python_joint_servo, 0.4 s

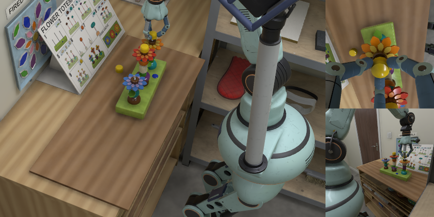R joints 13 15 106 2 51 -163, 436 -103 216, 0 0 -100, -85 53 0, 26, tips 0 -21 146, 19 10 146, -18 10 146. Torso joints 279. Base. Camera -184 1170 1378, 26 -62 -74, -88 -47 8
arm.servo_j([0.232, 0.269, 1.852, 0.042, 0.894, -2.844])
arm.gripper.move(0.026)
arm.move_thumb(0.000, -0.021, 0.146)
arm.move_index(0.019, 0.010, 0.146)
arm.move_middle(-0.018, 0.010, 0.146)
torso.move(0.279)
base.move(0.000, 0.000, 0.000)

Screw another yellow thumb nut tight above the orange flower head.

arm.servo_j([0.230, 0.290, 1.856, 0.040, 0.876, -2.623])
arm.gripper.move(0.011)
arm.move_thumb(0.000, -0.012, 0.142)
arm.move_index(0.008, 0.004, 0.141)
arm.move_middle(-0.008, 0.004, 0.141)
